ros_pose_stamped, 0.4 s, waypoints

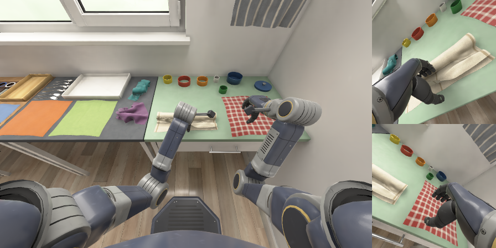R 483 -274 962, 21 0 -98, 98 0 21, 60, tips 15 9 124, 21 84 126, 4 84 125, -13 85 122, -28 87 109. L 515 -12 849, 0 0 -100, -100 -1 0, 70, tips 15 -4 125, 22 -89 125, 4 -90 126, -13 -90 122, -27 -90 109. Base. Head 0 53. Camera 108 -1 1379, 61 0 -80, 0 -100 0
right_pose: {position: {x: 0.4826, y: -0.2743, z: 0.9624}, orientation: {x: 0.703, y: 0.703, z: 0.073, w: 0.074}}
right_gripper: {position: 0.0597}
right_thumb: {thumb_x: 0.0152, thumb_y: 0.0093, thumb_z: 0.1244}
right_index: {index_x: 0.0212, index_y: 0.0842, index_z: 0.1259}
right_middle: {middle_x: 0.0039, middle_y: 0.0838, middle_z: 0.1255}
right_ring: {ring_x: -0.0129, ring_y: 0.0849, ring_z: 0.1218}
right_little: {little_x: -0.0277, little_y: 0.0870, little_z: 0.1094}
left_pose: {position: {x: 0.5154, y: -0.0122, z: 0.8489}, orientation: {x: 0.710, y: -0.704, z: 0.001, w: 0.002}}
left_gripper: {position: 0.0700}
left_thumb: {thumb_x: 0.0149, thumb_y: -0.0045, thumb_z: 0.1247}
left_index: {index_x: 0.0215, index_y: -0.0894, index_z: 0.1255}
left_middle: {middle_x: 0.0037, middle_y: -0.0896, middle_z: 0.1258}
left_ring: {ring_x: -0.0128, ring_y: -0.0902, ring_z: 0.1220}
left_little: {little_x: -0.0269, little_y: -0.0896, little_z: 0.1090}
base: {forward: 0.0000, left: 0.0000, turn_left: 0.000}
head: {pan: 0.002, tilt: 0.919}

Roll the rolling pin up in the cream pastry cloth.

right_gripper: {position: 0.0594}
right_thumb: {thumb_x: 0.0155, thumb_y: 0.0092, thumb_z: 0.1244}
right_index: {index_x: 0.0212, index_y: 0.0844, index_z: 0.1259}
right_middle: {middle_x: 0.0040, middle_y: 0.0840, middle_z: 0.1255}
right_ring: {ring_x: -0.0128, ring_y: 0.0851, ring_z: 0.1219}
right_little: {little_x: -0.0275, little_y: 0.0866, little_z: 0.1095}
left_pose: {position: {x: 0.5074, y: -0.0124, z: 0.8403}, orientation: {x: 0.710, y: -0.704, z: 0.001, w: 0.002}}
left_gripper: {position: 0.0703}
left_thumb: {thumb_x: 0.0150, thumb_y: -0.0043, thumb_z: 0.1247}
left_index: {index_x: 0.0215, index_y: -0.0896, index_z: 0.1255}
left_middle: {middle_x: 0.0037, middle_y: -0.0897, middle_z: 0.1259}
left_ring: {ring_x: -0.0127, ring_y: -0.0904, ring_z: 0.1220}
left_little: {little_x: -0.0274, little_y: -0.0916, little_z: 0.1083}
base: {forward: 0.0001, left: 0.0000, turn_left: 0.000}
